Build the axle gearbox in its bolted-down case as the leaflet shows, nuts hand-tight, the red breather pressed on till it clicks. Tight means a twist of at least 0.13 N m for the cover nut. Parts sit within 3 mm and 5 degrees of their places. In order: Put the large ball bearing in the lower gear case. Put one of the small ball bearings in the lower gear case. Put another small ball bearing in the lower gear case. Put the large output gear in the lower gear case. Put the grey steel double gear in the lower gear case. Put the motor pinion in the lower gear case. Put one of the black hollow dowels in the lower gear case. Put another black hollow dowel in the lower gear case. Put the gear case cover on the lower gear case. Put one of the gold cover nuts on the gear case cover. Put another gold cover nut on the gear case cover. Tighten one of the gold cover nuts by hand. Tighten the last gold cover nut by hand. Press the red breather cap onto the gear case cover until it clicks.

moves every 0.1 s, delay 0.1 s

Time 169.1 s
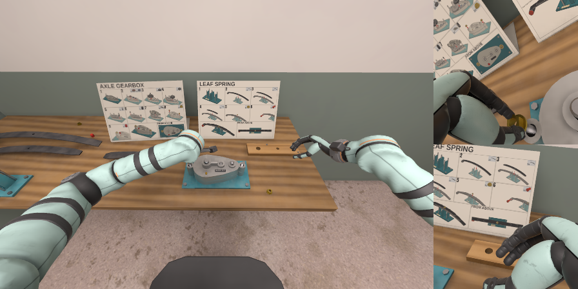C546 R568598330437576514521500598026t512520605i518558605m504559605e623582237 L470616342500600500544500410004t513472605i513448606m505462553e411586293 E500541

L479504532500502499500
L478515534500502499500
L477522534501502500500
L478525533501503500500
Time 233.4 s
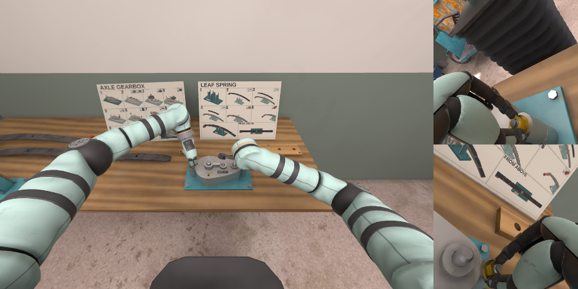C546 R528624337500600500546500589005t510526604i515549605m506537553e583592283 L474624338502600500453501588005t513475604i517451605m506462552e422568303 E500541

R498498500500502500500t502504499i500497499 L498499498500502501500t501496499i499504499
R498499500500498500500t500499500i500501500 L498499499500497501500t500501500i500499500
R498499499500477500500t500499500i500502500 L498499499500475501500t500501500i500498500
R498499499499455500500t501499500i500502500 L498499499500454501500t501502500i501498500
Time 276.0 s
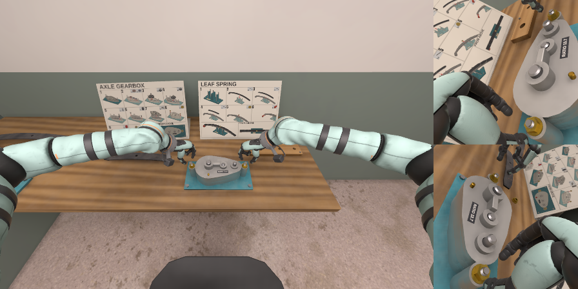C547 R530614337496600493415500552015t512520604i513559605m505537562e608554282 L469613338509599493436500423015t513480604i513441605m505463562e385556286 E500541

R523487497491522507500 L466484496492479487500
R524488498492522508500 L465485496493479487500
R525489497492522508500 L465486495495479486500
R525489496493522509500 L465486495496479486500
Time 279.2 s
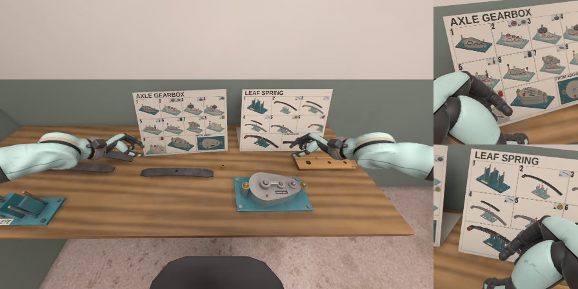C547 R567597332437577513520501598015t512520604i513559605m505537562e628538245 L432597336564577509514500401015t513480604i513441605m505463562e364541252 E500541

B508519499
B503508500
hold
hold
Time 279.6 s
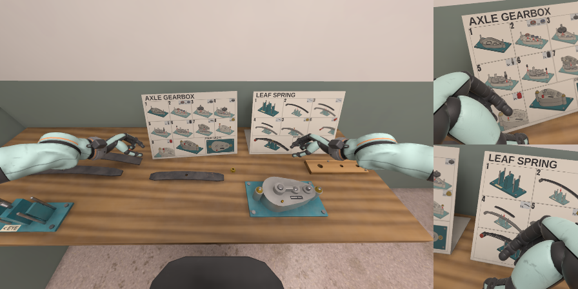C547 R568597331437577513521501598015t512520604i513559605m505537562e630538244 L432597335563577509514500401015t513480604i513441605m505463562e366541252 E500541

hold
hold
hold
hold
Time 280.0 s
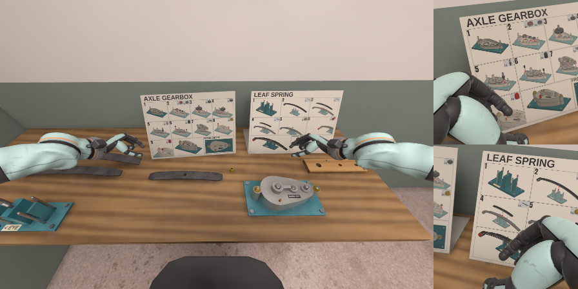C546 R567597332437577513520501598015t512520604i513559605m505537562e628538246 L431597336563577509514500401015t513480604i513441605m505463562e364542252 E500541

hold
hold
hold
L489506509499495505500t500502500i500498500
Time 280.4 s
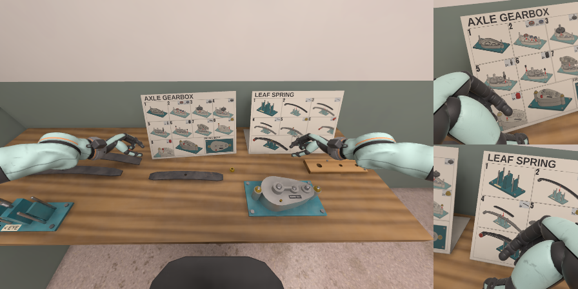C546 R567597332437577513520500598015t512520604i513559605m505537562e628538245 L431597336563577509514500401015t513480604i513441605m505463562e364541252 E500541

L477515520498490510500
L470520527496487514500
L466522531495486516500
L464523533494485517500
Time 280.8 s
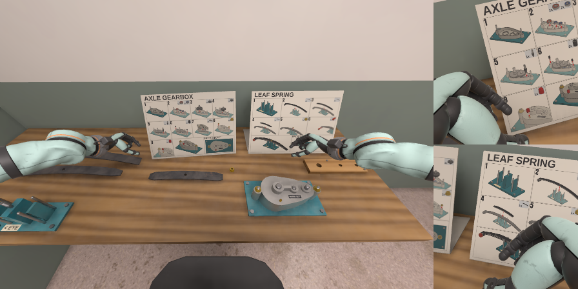C546 R567597332437577513520500598015t512520604i513559605m505537562e628538246 L421605346548586514529499404018t513482604i513439605m505463562e366548259 E500541

L464524533493484517500
L464524534493484516500
L465525534492484516500
L465524533491484516500
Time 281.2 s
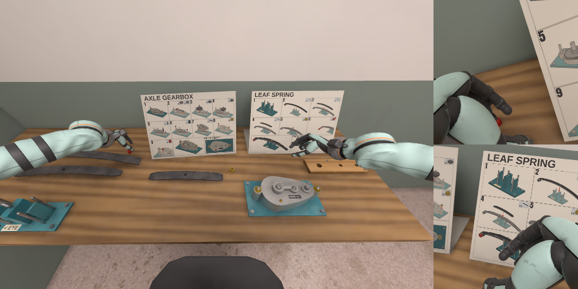C547 R567597332437577513520500598015t512520604i513559605m505537562e628538245 L404616361524596512550499413018t513482604i513439605m505463562e374557273 E500541

L466523530491485514500
L471521524492487512500
L477516517494490510500
L487508508497495506500
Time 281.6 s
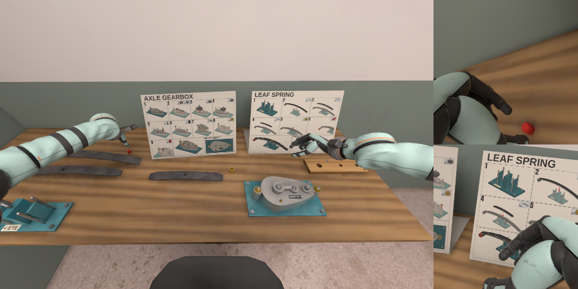C547 R567597332437577513521501598015t512520604i513559605m505537562e628538245 L391627373504600502567499425018t513482604i513439605m505463562e386564286 E500541

hold
L499498499500499501500
hold
L500499499
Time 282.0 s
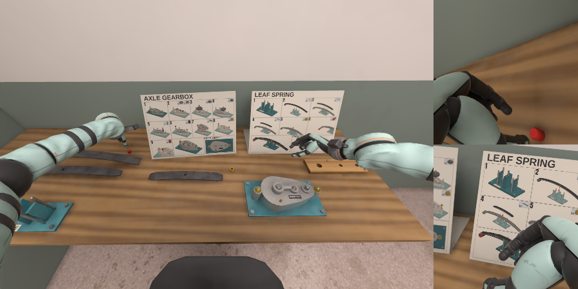C547 R567597332437577513520500598015t512520604i513559605m505537562e628538245 L388628375500600500569500428018t513482604i513439605m505463562e388565287 E500541

L500501499t500498500i500502500
L499508499t500494499i500506499
L498517499501501500500t500498500i500502500
L498521499t501494499i501507499m500500499
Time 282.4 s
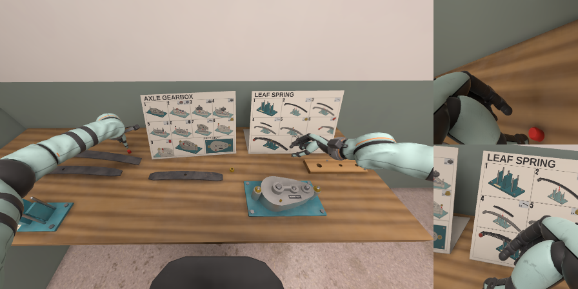C547 R567597332437577513520500598015t512520604i513559605m505537562e628538245 L388631375500600500569500428014t513479604i513443605m505463562e389567287 E500541

L498520499t500502500i500498500m500500501
L499516499m500500501
L500511498e506504504
L501505498t500501501
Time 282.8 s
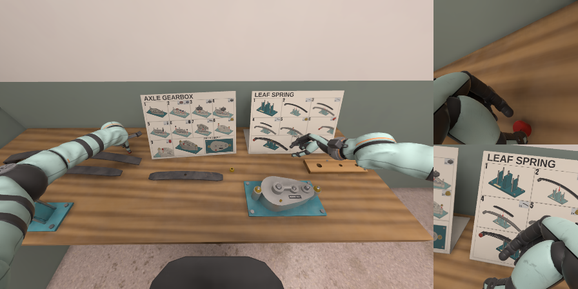C547 R567597332437577513520500598015t512520604i513559605m505537562e628538245 L387640375500600500569500427014t513480604i513442605m505463563e391571288 E500541

Lm500500499
L500499499
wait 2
Lt500496500i500502500
Lt500494500i500504500
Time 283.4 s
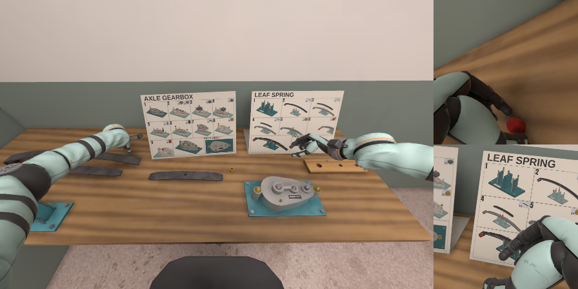C547 R567597332437577513520501598015t512520604i513559605m505537562e628538245 L387641375500600500569500427014t513479605i513441605m505463562e392571288 E500541

hold
Lt500495500i500504500
Lt500495500i500504500
Lt500495500i500504500
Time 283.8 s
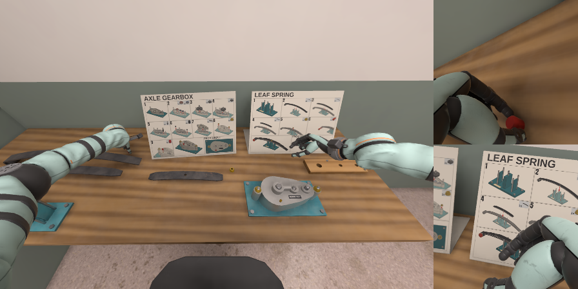C547 R567597332437577513520500598015t512520604i513559605m505537562e628538245 L387641375500600500569500427006t513473605i513446605m505463562e392571288 E500541

Li500504500
Lt501493497i501506498
Lt501486494i502513495m500500498
Lt502480491i503519492m500500497
hold
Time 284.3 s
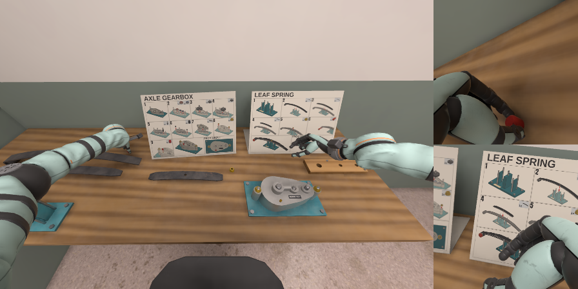C547 R567597332437577513520500598015t512520604i513559605m505537562e628538245 L387641375500600500569500427002t513471604i513448605m505463561e392571288 E500541

Lt502482493m500500497
hold
Lm500500497
hold
L500497498
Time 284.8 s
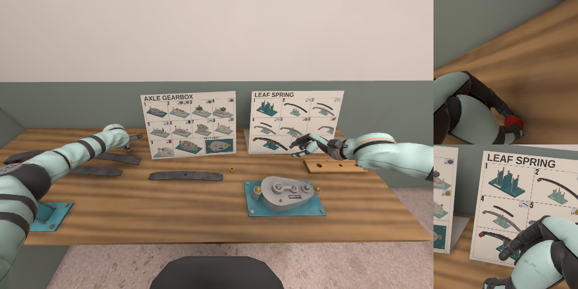C547 R567597332437577513520500598015t512520604i513559605m505537562e628538245 L387641375500600500569500427002t513470604i513448605m505463556e392571288 E500541

L501490498500501500500m500500498
L505482498499503500500
L519475494499508500500
L533471488498513499500m500499498
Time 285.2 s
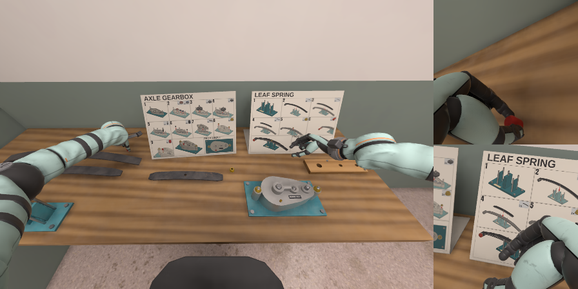C547 R567597332437577513520501598015t512520604i513559605m505537562e628538245 L391635374500600500564500423002t513470604i513448605m505463555e388567286 E500541

L542473482498515499500
L548477478499515499500
L551482476500514499500
L551485475500513499500e497492499
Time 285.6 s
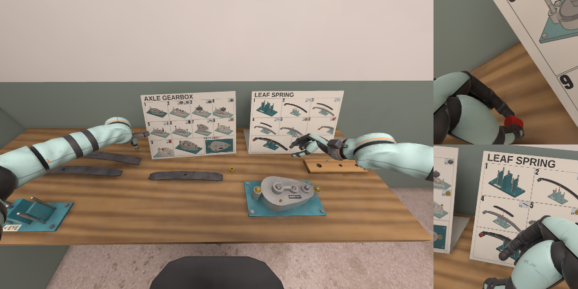C546 R567597332437577513520500598015t512520604i513559605m505537562e628538245 L411625365500600499546499411003t513470604i513448605m505462553e382562283 E500541

L551487475499513499500e500493502
L552489475499513499500e503497504
L553490474500513499500
L553490474500514499500
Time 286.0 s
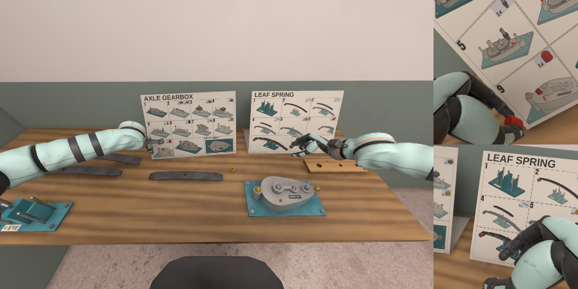C547 R567597332437577513520500598015t512520604i513559605m505537562e628538245 L434620353500600499527499404003t513470604i513448605m505462553e383560284 E500541

L552492474499514499500
L552493474499513499500
L552493474500513500500
L552493475500514500500
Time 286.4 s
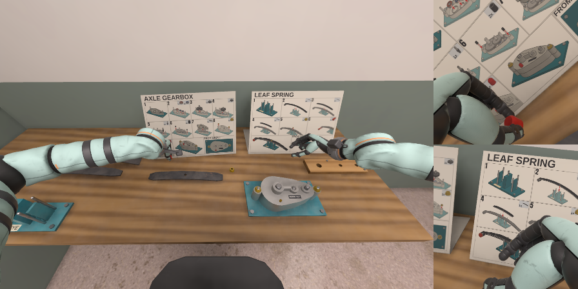C546 R567597332437577513520501598015t512520604i513559605m505537562e628538245 L456618342500600499507499400003t513470604i513448605m505462553e389563289 E500541

L552493475500514499500e524504518
L552494475500513499500e528503519
L552494475500513499500
L552494475500513499500
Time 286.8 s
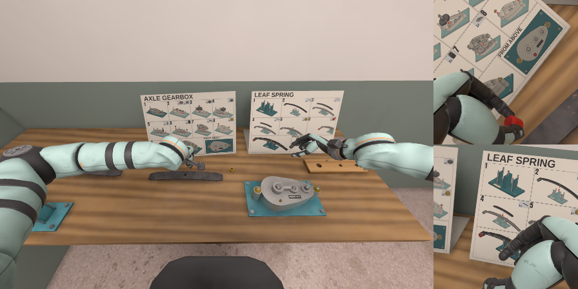C546 R567597332437577513520500598015t512520604i513559605m505537562e628538245 L479615330501600499487500401003t513470604i513448605m505462553e402565297 E500541

L552495475500513500500
L552495476500514500500
L552495476500514499500
L552495476500513499500
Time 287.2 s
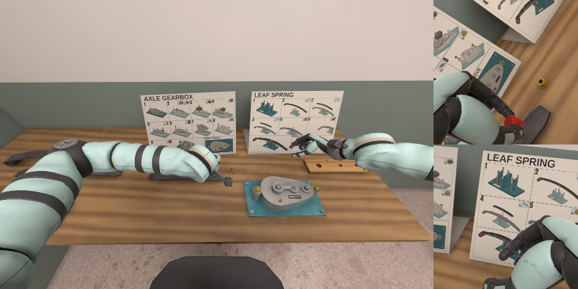C546 R567597332437577513520501598015t512520604i513559605m505537562e628538245 L503614319500600500466500406003t513470604i513448605m505462553e420567303 E500541

L551495476500513499500
L551495476501514499500
L552498477501514499500
L553500478500514499500
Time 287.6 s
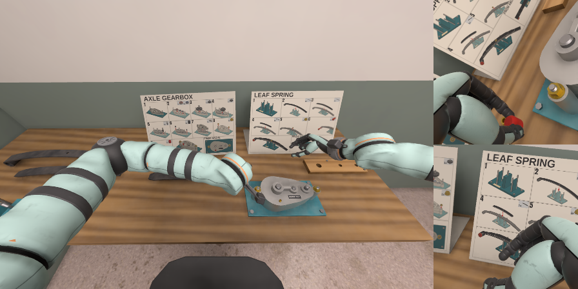C546 R567597332437577513520501598015t512520604i513559605m505537562e628538245 L526613309500600500448500415003t513470604i513448605m505462553e440569305 E500541

L553503480500514500500
L551506483500514500500
L545509487500513499500
L536510491500510499500
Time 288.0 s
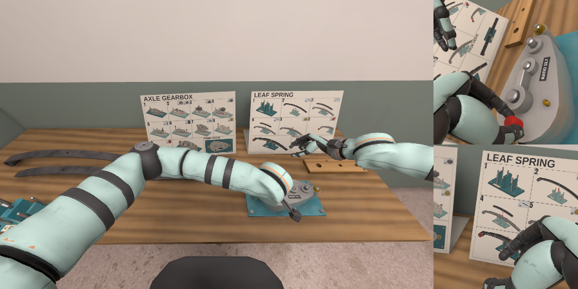C546 R566597332437577513520501598015t512520604i513559605m505537562e627539245 L548616301499600499431499427003t513470604i513448605m505462553e459571301 E500541

L520506495500506499500
hold
hold
L498498500501500499500
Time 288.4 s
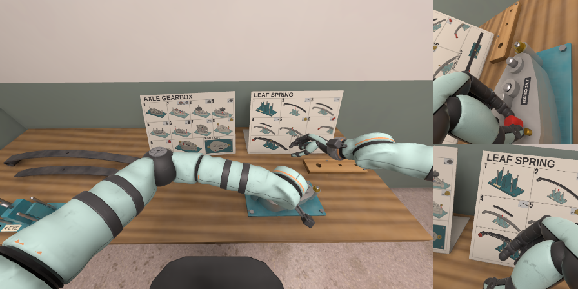C546 R566597332437577513520500598015t512520604i513559605m505537562e627539246 L553618299499600499427499431003t513470604i513448605m505462553e463572299 E500541

hold
L499499499500500499500
hold
hold
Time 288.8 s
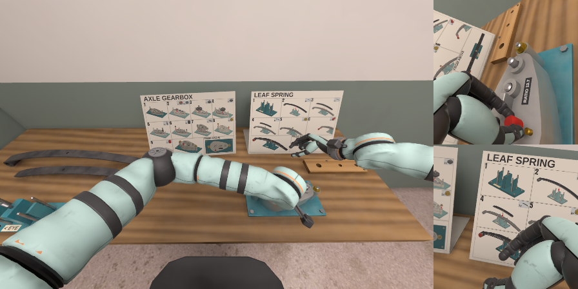C546 R566597332437577513520501598015t512520604i513559605m505537562e627539245 L553618299500600500427500431003t513470604i513448605m505462553e463572299 E500541

hold
hold
L498498500
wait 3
L498500497502500499500
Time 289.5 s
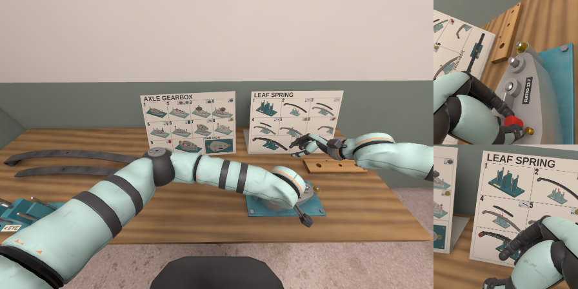C546 R566597332437577513520501598015t512520604i513559605m505537562e627539245 L553618300500600500427500431003t513470604i513448605m505462553e462572299 E500541

L498501495503500498500e499501501
L498502495503500497500e498502501
L498503497503500497500
L498505498
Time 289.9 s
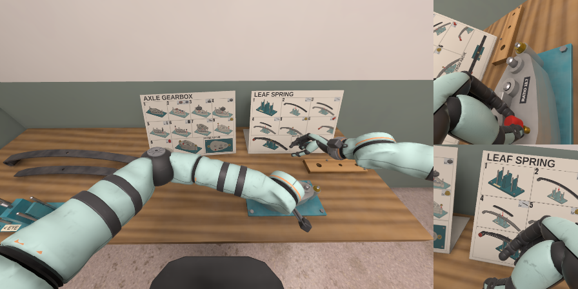C547 R566597332437577513520501598015t512520604i513559605m505537562e627538245 L553619298504600504428505431003t513470604i513448605m505462553e461573299 E500541

L498506498501500500500
L499505499
L499505499
L499503499
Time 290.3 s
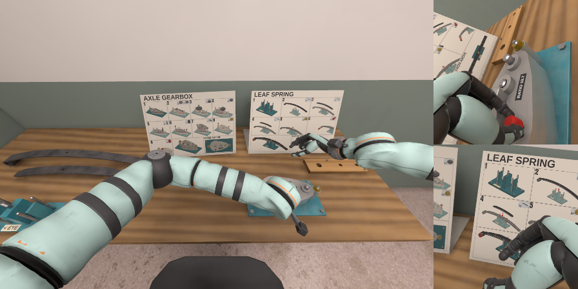C547 R566597332437577513520500598015t512520604i513559605m505537562e627538245 L553622298504600505428506431003t513470604i513448605m505462553e461574298 E500541

hold
hold
Lt501479491i504522490
L499499499t503469484i506531483
